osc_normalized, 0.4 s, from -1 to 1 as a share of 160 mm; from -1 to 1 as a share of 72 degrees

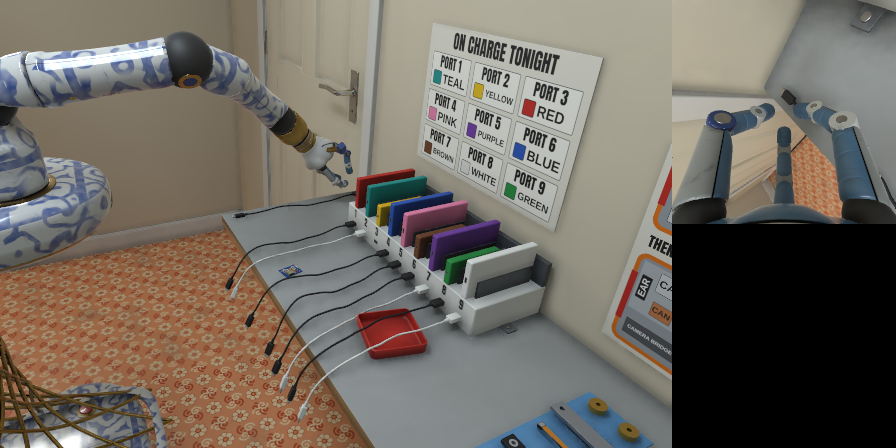R 802 82 843, 71 0 -70, -70 0 -71, 26, tips 0 -21 146, 18 10 146, -18 11 146. Base. Camera 201 -1005 1367, 42 77 -47, 89 -46 4

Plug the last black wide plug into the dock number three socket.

[0.168, -0.003, -0.113, 0.000, 0.000, 0.000, 0.64, 0.000, 0.000, 0.000, 0.000, 0.000, 0.000, 0.000, 0.000, 0.000, 0.000, 0.000, 0.000]
